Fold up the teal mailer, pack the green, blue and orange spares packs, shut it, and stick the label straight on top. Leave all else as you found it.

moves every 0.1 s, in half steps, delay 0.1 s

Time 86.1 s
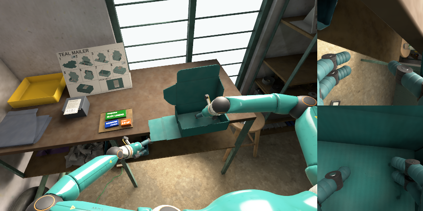C547 R547681397492585551595491530059t500463645i512538646m488539647e627628357 L468699361548568556567431526053t500535645i512464646m488464647e416622269

Rm500500502 Lt500504500
L512494506t500505500
Rt500489501 L519480508t500506500
L518448511496504508500t500507501
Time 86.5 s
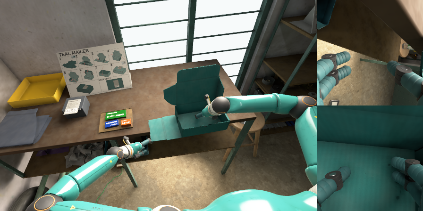C547 R548681397492585552595491530059t500463645i512538646m488541647e627628357 L469697362548567556567430526052t500533645i512464646m488464647e416622269

Rm500497501 L518418511492506513500t500508501
Rt500488501m500495501 L520408513489508518500t500508501
Rm500495501 L522408516489508518500
L531412525491516522500
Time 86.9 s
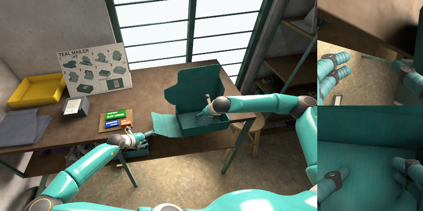C547 R548681397491585552595491530061t500462645i512538646m488541646e627628357 L473681363545573551573437525059t500540646i512464646m488464647e417619267

Rm500495501 L538420534495524526500t500501500e503518568
Rm500494501 L544430539495526531500t500500499e511516592
L551436539497526532500t500499499e520508600
Rt500490502m500493502 L559448533497520532500t500498499
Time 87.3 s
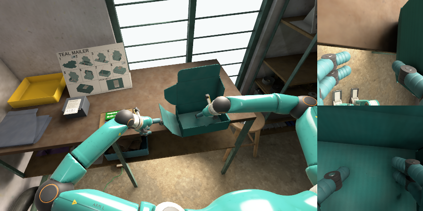C547 R548681397491585552595492530061t500462645i512538646m488541646e628628357 L482664369537583541588454514059t500541646i512464646m488464647e418621280

L564456529495512534500t500498500
Rm500492501 L565466527493502535500t500498500
Rm500492501 L564472525493492535500
Rm500491501 L564476525491490532500t500499500
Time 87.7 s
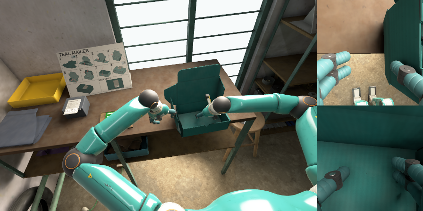C547 R548681397491585552595492530060t500462645i512538646m488541647e628628357 L495655374517591537597478509057t500538645i512464646m488464647e427621304

L564482525487490527500
L560496523490492520500t500499501
Rm500490500 L556512521494494515500
L547532520499496508500
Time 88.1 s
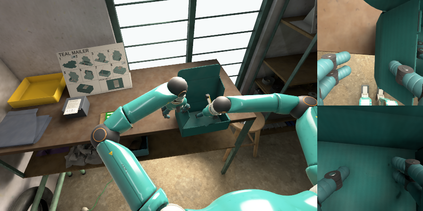C547 R548681397491585552595492530061t500461646i512538646m488540647e628628357 L508652377497595531599497517053t500535645i512464646m488464647e445616323

L539548519502500503500t500504501e528510524
Rt500491501m500489500 L524554519506500501500t500505501
L510550520508500501500i500501500m500501500
L499548518511500502500t500504500
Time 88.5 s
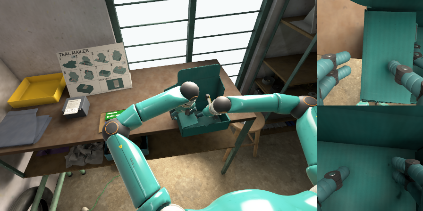C547 R548681397491585552595492530061t500461646i512538646m488540647e628628357 L516660381494594534598500518054t500535646i512464646m488464647e452618329

Rm500488500 L493544518512500503500t500499500i500502500m500502500
Rt500492501 L488542521512500503500t500495499i500503500m500503500
L485540526512500503500t500486498i500508499m500508499
Rm500488500 L481540532512500503500t500479494i500514497m500514497
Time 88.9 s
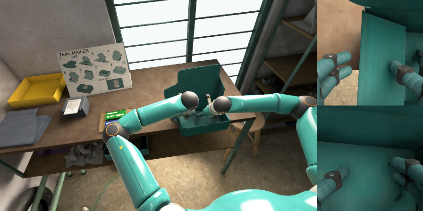C547 R548681397491585552595492530061t500461646i512538646m488540647e628628357 L514670385492590544598500517050t500534645i512467646m488468646e450624329

Rm500487500 L479536536514500502500t500481495i500513497m500513497
L480536540511500502500t500488498i500509499m500509499
Rt500493500 L484540542510500503500t500495500
L486532535t500496501i500503501m500503501
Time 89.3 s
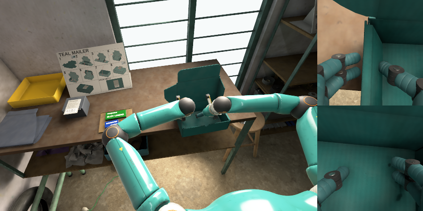C547 R548681397491585552595492530061t500461646i512538646m488540647e628628357 L512676392492586551599499516023t500520642i512479644m488480644e449627329

Rm500486499 L485520524501498502500t500493499i500504500m500504500
Rt500494501m500487500 L486512515t500490498i500505499m500505499
Rt500495501m500486500 Lt500489497i500505499m500505499
Lt500488497i500505499m500505499
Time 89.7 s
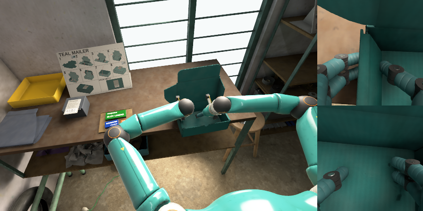C547 R548681397491585552595492530061t500460645i512538646m488538646e628628357 L512678395492585553599499516021t500520643i512482645m488482645e450629330

Rt500496501 Li500506498m500507498
Lt500487496i500507498m500508498
Rt500497501m500488500 L488510507t500487496i500508498
Lt500486495m500509497
Rt500498501 L485508506501498502500t500485495i500509497m500509497
L485506506t500484494m500510497
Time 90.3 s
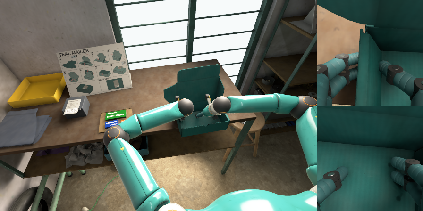C547 R548681397491585552595492530061t500459645i512538646m488538646e628628357 L511678395492584553599499516020t500520644i512482645m488483645e449629330

L485504506504498502500t500483494i500509497
Rt500499501 L484502509507498502500t500482493i500510496m500510496
Rm500488501 L484498509508496504500t500481492m500510496
Rm500489501 L486494508508496504500t500480492i500510496m500511496
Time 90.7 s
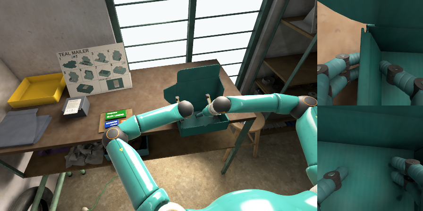C547 R548681398491585552595492530061t500459646i512538646m488537646e628628357 L511678395492582556599499516020t500520644i512483645m488484645e448629329

Rt500501501 L489492508510498503500t500479492i500511496
L490488510510498503500t500477491i500513495m500514495
Rt500502501m500491501 L490484510511498502500t500478490i500515494m500515494
L493482510511498502500t500479490i500515494m500516494
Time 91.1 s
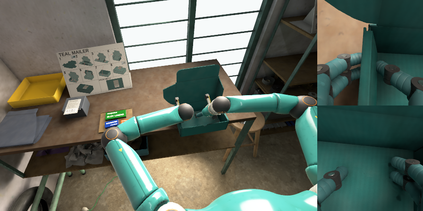C547 R548681398491585552595492529061t500459646i512538646m488537646e627628357 L510677395490579561599500517011t500514643i512486644m488486645e448630328

Rt500502500 L496482508510498503500t500481491i500515494m500516493e498484497
Rt500502500m500491501 L499482508508500501500i500515495m500516494e502488499
Lt500482491i500515494e498492497
Rt500502500 L499486508m500516493
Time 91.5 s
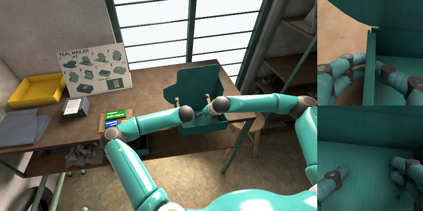C547 R547681398491585552595492529061t500460646i512538646m488537647e627628357 L509676396489575565599500517004t500510642i512489644m488489644e447629328

Rt500502500 L500488507t500481490i500516493m500517492
Rt500502500
hold
Rt500503500
Rm500491500 L500488507t500481490i500515493m500515493
L500498507506500501500t500486494i500511496m500512496
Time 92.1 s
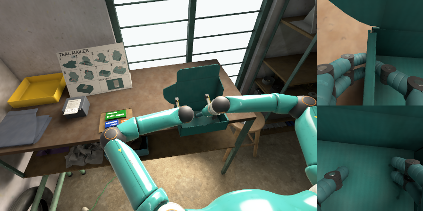C547 R547681398491585552595492529061t500460646i512538646m488538647e627628357 L509676396489575565599500517004t500510643i512489645m488489645e447629328

Rm500492500 L500510507508500501500t500489496i500508497m500509497
Rm500492501 L499516506511500502500t500492497i500507497m500507497
L498522507514500502500t500494498m500506498
L498528507512500503500t500495498i500506497
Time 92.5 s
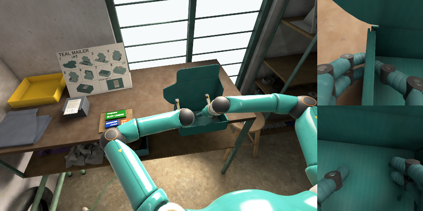C547 R547681398491585552595492530060t500461645i512538646m488538646e627628357 L509677396488570571599500517004t500510643i512489645m488488645e446631328

L498532507508498501500t500496499i500506498
L499532506506498501500t500495498i500503499m500504499
L499534506
L499534506t500495498
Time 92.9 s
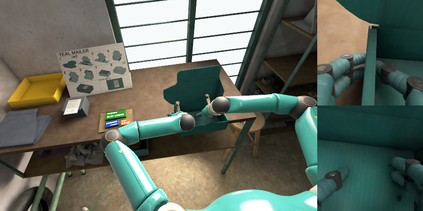C547 R547681397491585552595492530060t500461645i512538646m488538646e627628357 L509678396487565575598499518005t500510643i512488645m488488645e446632328

hold
L496532505t500496499
Rm500492501 Li500503499m500504499
Lt500497499
L496516511500502503500t500499500i500501500m500502500
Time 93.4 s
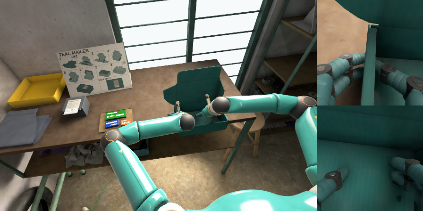C547 R547681397491585552595492530060t500461645i512538646m488538646e627628357 L509678396487566574598499518006t500510643i512487645m488487645e446632328

L495498516493504500500t500501500i500499500m500499500
L495488516494504499500t500502500i500498500m500498500
L497482510497502500500t500499500i500501500m500500499
L502460483492500499500t500500499i500499500m500499500
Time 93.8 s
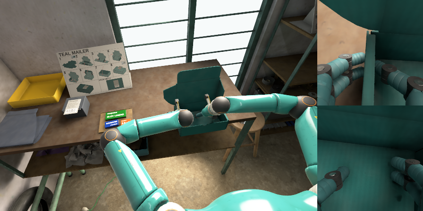C547 R547681397491585552595492530060t500461645i512538646m488538646e627628357 L509677398489570570599500515008t500512644i512486645m488486645e446631328

L505428456485500496500t500501499i500498500m500498500
L501414444477502492500t500514500i500488501m500488501e488442477
L495418446468506487500t500514501i500493501m500493501e482442469
L488428457465512473500t500515502i500489501m500489501e466466458
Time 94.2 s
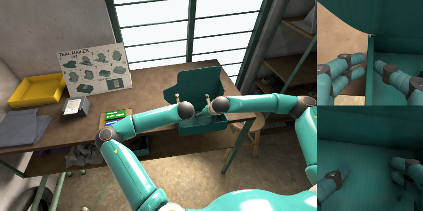C547 R547681397491585552595492530060t500461645i512538646m488538646e627628357 L509664389492578563599499515014t500515643i512484645m488483645e445622325

L481440467470516460500t500515501i500485500m500485500e451492447
L472452479474518452500t500520501i500477501m500477501e447504442
Rm500493501 L469458488476518448500t500520500i500478500m500478500
Rt500502501 L469464495477518445500t500514500i500485500
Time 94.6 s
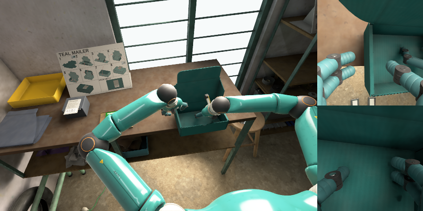C547 R547681397491585552595492530060t500461645i512538646m488538646e627628357 L505648380525588541596471505059t500538645i512463647m488463647e432619311

L472468503477516445500
L479470508478504447500
L487472512476488448500
L492474516475480449500
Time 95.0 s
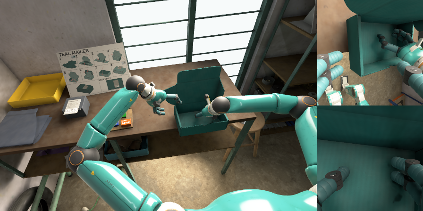C547 R547681397491585552595492530060t500461646i512538646m488538646e627628357 L501640379561576524577436507079t500548645i512452647m488452646e428624306

L493476520473478450500
L494476522473478450500
L497476522473480450500
L498476521473480450500
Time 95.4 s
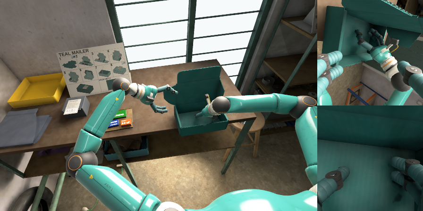C547 R547681397491585552595492530060t500461646i512538646m488538646e627628357 L500635382580556522549418530079t500549645i512452647m488452646e426628305

L498478521473480450500
L498480531474480452500
Rt500501500 L503486545478482457500
L510492567487488472500e521516539
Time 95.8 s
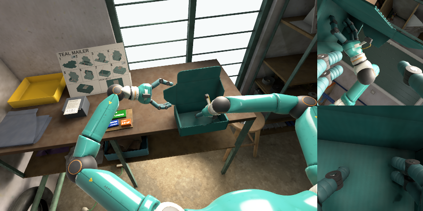C547 R547681397491585552595492530060t500461646i512538646m488538646e627628357 L500628387592529526512415552079t500549645i512452647m488452646e425633303

L514496586
Rt500501500 L513498565499500498500
L506504528
hold
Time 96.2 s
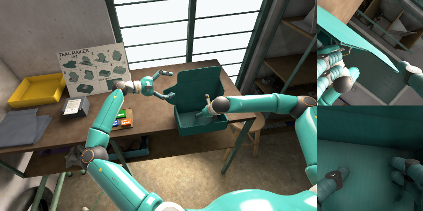C547 R547681398491585552595492530060t500461646i512538646m488538646e627628357 L503626401594519529499418558079t500549645i512452647m488452646e432636314

hold
L522502509
L542502513
L551504512
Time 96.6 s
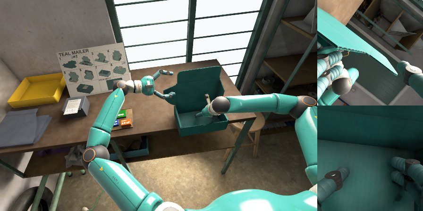C547 R547681397491585552595492530060t500461645i512538646m488538646e627628357 L504626401594519529499418558079t500549645i512452647m488452646e432636315

L547504510501500502500t500496500i500504500m500505500
Rm500493502 L529502506518502507500t500495500i500503500m500504500
L512504499534506512500t500486499i500510500m500510500
L504506495541508515500t500498500i500502500m500502500
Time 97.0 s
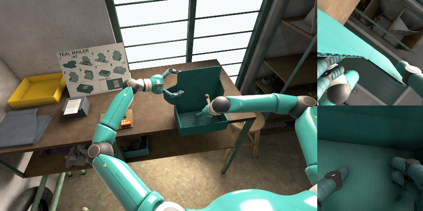C547 R547681397491585552595492530060t500461645i512538646m488538646e627628357 L514626402593520530502413550073t500545645i512455646m488455646e435637318

L504504495542506516500t500494500i500507500m500507500
L501504492540504520500t500505500i500499500m500498500
L499504488540500523500t500503500m500499500
L496508488541500525500t500504500
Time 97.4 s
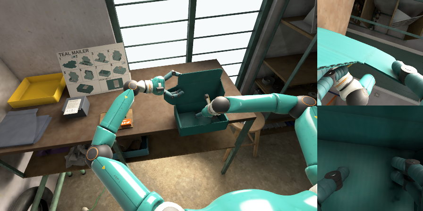C547 R547681397491585552595491530060t500461645i512538646m488538647e627628357 L514627400592521531514404524064t500540645i512458647m488460646e433638316

Rm500494501 L492510489542500526500t500500501m500501500
L493510490541500529500t500495500i500503500m500504500e482486476
L492512493540500530500t500488499i500508499m500509499e483484473
L494514495539500529500t500479496i500515498m500515498e486488478
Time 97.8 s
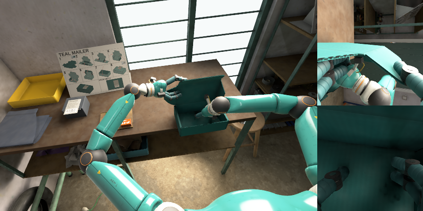C547 R547681397491585552595492530060t500461645i512538646m488538647e627628357 L514628396588528539534406493065t500542646i512459647m488460646e429636310

L493516498539502529500t500470492i500521496m500520496
L493522498536504528500m500516497
L496526501533504528500t500473492i500519496m500517497
L498528504528506524500t500481495i500512498
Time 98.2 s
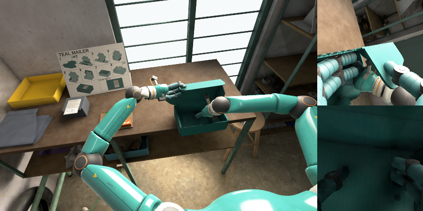C547 R547681397491585552595492530060t500461645i512538646m488538647e627628357 L514631394582533546550420467027t500523642i512478643m488480643e427634307

L499528506523508518500t500486497i500507499
L500526507521510514500t500495499i500500501m500500501
Rm500495501 L502524509518508514500t500509505i500492505m500491505
L503524510514508512500t500507504i500493504m500493504
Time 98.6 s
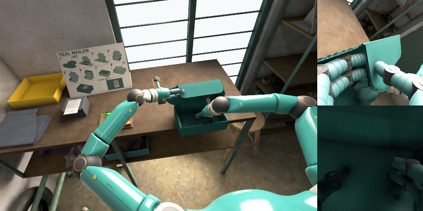C547 R547681397491585552595492530060t500461645i512538646m488538647e627628357 L514634394581534548557435450009t500513641i512487642m488487642e427636307

L503520510508506507500t500504503i500496503m500496503
L495504504487494492500t500502501i500496501m500497501
L485490496462484479500t500503501i500495501m500496501
L473482497453484470500t500513501i500485501m500486501
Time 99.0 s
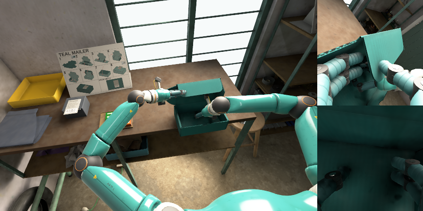C547 R547681397491585552595492530060t500461645i512538646m488538646e627628357 L514635394581534548558436449023t500521645i512482646m488481646e427637307

L467482502457488472500t500515499i500483500m500484500
L476490505474494482500t500514499m500486500
Lt500510499i500493500
hold
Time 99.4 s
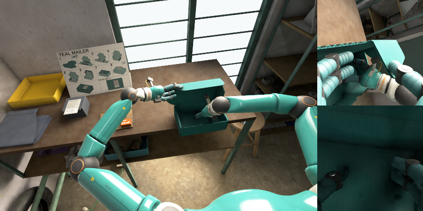C547 R547681397491585552595492530060t500461645i512538646m488538646e627628357 L508631393583533546548416475054t500538645i512466646m488467647e425635305

hold
Lt500501500
Lt500499500
Lt500497500
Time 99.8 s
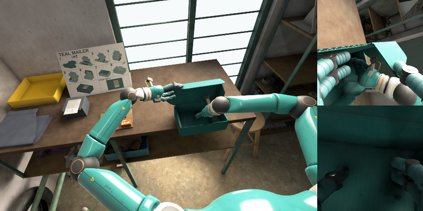C547 R547681397491585552595492530060t500461645i512538646m488538646e627628357 L508631393583533545547415475062t500542645i512464647m488464647e425635305

L502504503
Lt500496500
Lt500496500
Lt500496500
Rt500500501 Lt500496500
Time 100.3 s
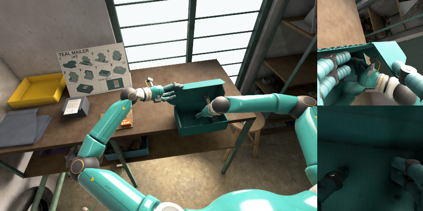C547 R547681397491585552595492530060t500461645i512538646m488538646e627628357 L509631393583533545547415475059t500540645i512464647m488464647e425635305

Lt500496500
L478500504492498496500t500501500i500496500m500496500
L431494501478496484500e486496475
L397492499472496479500t500503500i500496500e482496466
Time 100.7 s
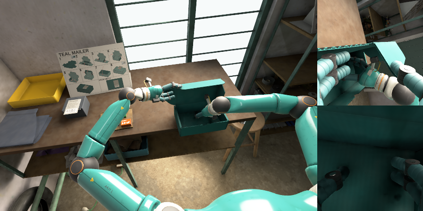C547 R547681397491585552595492530060t500461646i512538646m488538646e627628357 L502630393584532544543411482061t500539645i512462647m488461647e424634302

L394498499478498484500m500498500
L414506502479496488500t500495500i500505500m500505500
L442514506466490488500t500495500i500505500m500505500
L469522508452486486500t500495500i500505500m500505500
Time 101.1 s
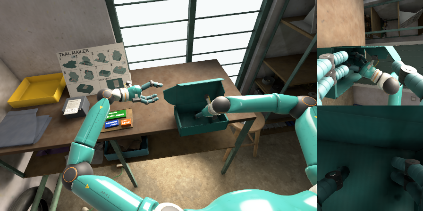C547 R547681397491585552595492530060t500461646i512538646m488538646e627628357 L484630392585531542533406503057t500537645i512463647m488463647e422634298

L491530512445482486500t500495500i500505500m500505500
Rm500495502 L502534513442482486500t500495500i500505500m500505500
Rt500499500 L505534514442482486500t500494499i500505499m500505499
Rt500500499 L505534514444480485500t500498500i500502500m500503500
